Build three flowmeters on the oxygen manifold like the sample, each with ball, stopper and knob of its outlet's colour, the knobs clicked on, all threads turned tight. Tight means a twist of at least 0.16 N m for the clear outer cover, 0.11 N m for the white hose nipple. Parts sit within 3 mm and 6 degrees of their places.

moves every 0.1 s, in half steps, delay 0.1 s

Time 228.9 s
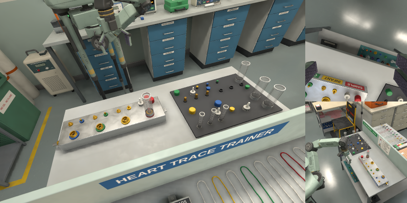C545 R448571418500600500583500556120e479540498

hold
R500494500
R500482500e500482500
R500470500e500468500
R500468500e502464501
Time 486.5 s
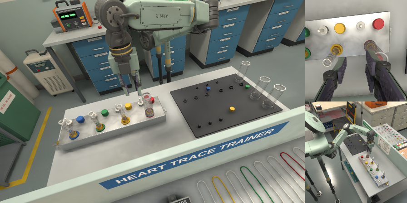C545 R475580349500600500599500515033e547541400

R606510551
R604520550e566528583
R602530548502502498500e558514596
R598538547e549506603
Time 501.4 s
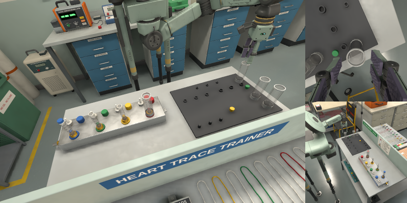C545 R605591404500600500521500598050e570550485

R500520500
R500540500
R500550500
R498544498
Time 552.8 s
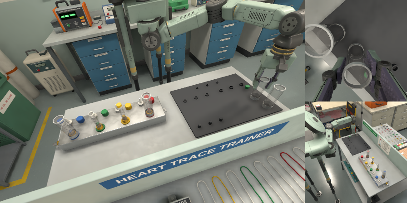C545 R609606370500600500407500537035e575551453

hold
R500500500500500500493
hold
R500500500500500500504
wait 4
R496488499500498500500
R488476498500496500500
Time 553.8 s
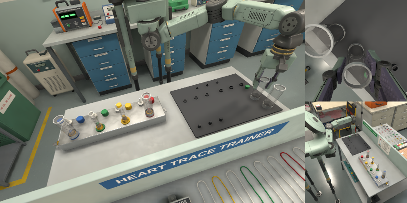C545 R609606370500600500407500537035e575551453

R468462495500490500500
R447456490500484500500
R422456484500476500500
R408462482500470500500e493482503
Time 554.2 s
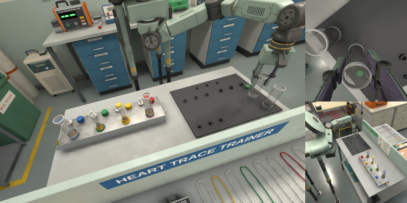C545 R602599369500600500405500530035e573546454

R398464480500466500500e492482499
R396466480500464502500e495490491
R396466480500466502500e496492485
R396466480500466502500e493488479
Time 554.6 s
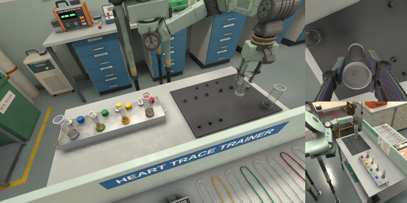C545 R585592365501600500401501510035e571542454

R394464478500466502500e494494471
R396464478502466502500e491490466
R400468481502466502500e487480466
R396468480500466500500e488488460
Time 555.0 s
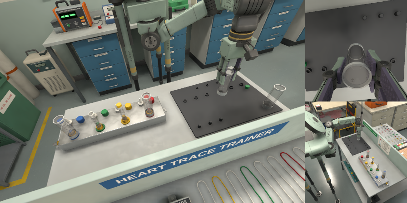C545 R560584360500600500401500483035e570540449

R394464480500466500500e484486457
R396466478500466502500e484488449
R396466480500466502500e480486446
R396466480500466500500e479494440
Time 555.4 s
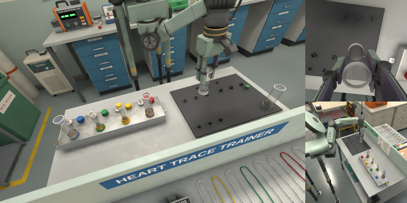C545 R539577356500600500409500459035e567536440

R396466480500464500500e474492435
R398466478500464502500e465480440
R398466480500466502500e463486438
R398468480500466502500e457488435
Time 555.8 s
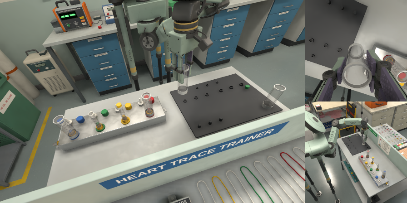C545 R517570352500600500422500438035e561533427

R396474480500466500500e454494428
R398480480500466500500e450492432
R394488478500466502500e448502429
R392496479500464502500e441496434
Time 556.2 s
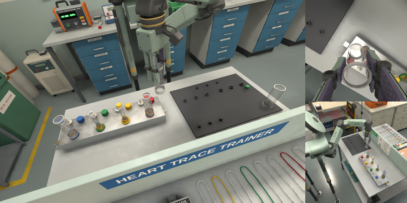C545 R495564348500600500439501421035e551531412

R394504480500464500500e439502436
R392506479498464500500e433504435
R398510480498468500500e435500448
R414512483500472502500e442504455
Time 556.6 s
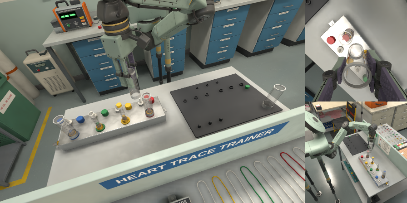C545 R472564343501600500462501408035e537532398

R437510488500478502500e458518459
R463508492500486502500e476518474
R484504496e489508490
Re496500497
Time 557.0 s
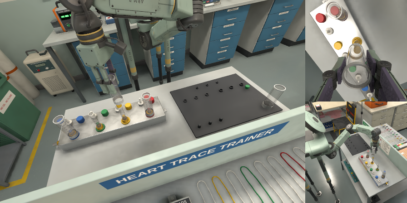C545 R458566341500600501477501403035e528534390

R500500500498500500500
hold
hold
R500534500
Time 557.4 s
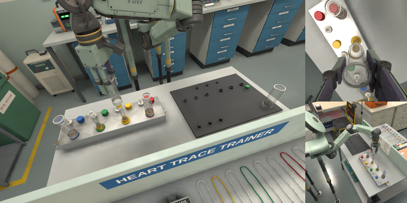C545 R457567340500600500478500402035e528534390

R500568500
R500584500
R500574498
R500568500
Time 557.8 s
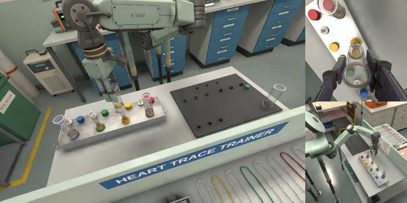C545 R457578340500600500478500402035e531538389

R500560500500502500500e512534490
R500542500500516500500
R500526500500530500500
R500512500500536500500
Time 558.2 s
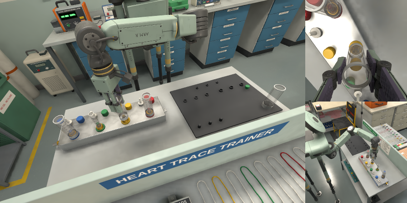C545 R457590340500600500474500404035e533545387

R500508500500538500500
R500506500500538500500
R500506502500538500500
R500504500500538500500
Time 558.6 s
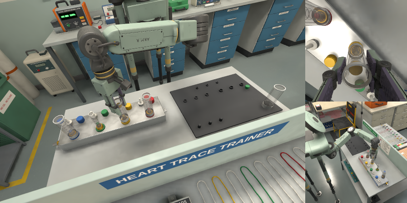C545 R457593340500600500448500414035e534548386

R500504500500538500500
R500504500500538500500
R500504500500536500500
R498502500500524500500
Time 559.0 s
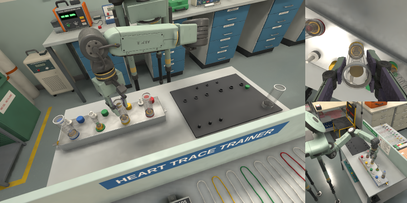C545 R458594341500600500427500432035e534550385

hold
hold
R500502500500542500500
R500502500500586500500e500508498
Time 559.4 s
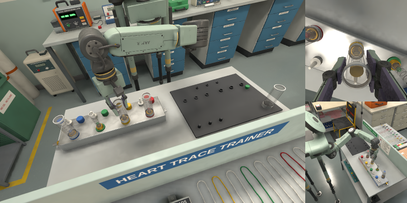C545 R457594341500600500420500440035e534551385

R500502500500606500500e500502500
R498502500500610500500
R498502500500610500500e498502498
R500502500500608500500e502494502
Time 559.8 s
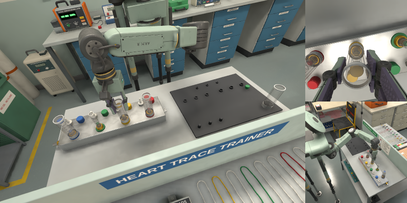C545 R457594340500600500400500505035e534553384

R500502500500608500500
R500502500500608500500e500502500
R500502500500608500500e500496502
R500500502500606500500
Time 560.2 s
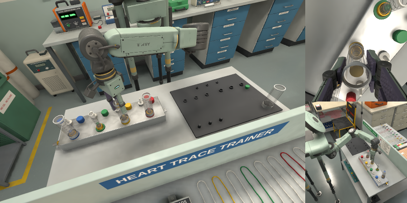C545 R457594340500600500433500575035e534552384

R500500502500608500500e498502498
R500500502500610500500e502494502
R500500502500608500500
R500500500500610500500e500500500
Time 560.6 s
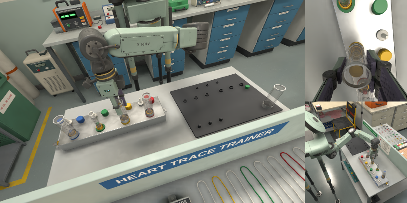C545 R457594340500600500504500600035e534552385

R500500500500608500500e503494505
R500500500500608500500
R502500500500610500500e500502500
R502500500500612500500e502496502
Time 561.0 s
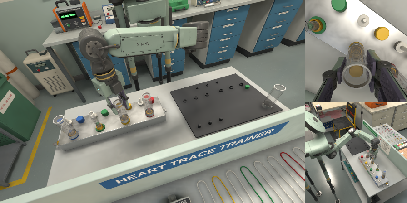C545 R457594340500600500574500568035e534553384

R502500500500610500500
R500500500500610500500e500500500
R500500500500608500500e500494502
R502500500500600500500
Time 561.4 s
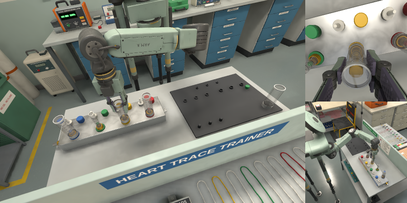C545 R457594341500600500600500494035e534553384

R502500500500564500500
R500500500500526500500
hold
hold
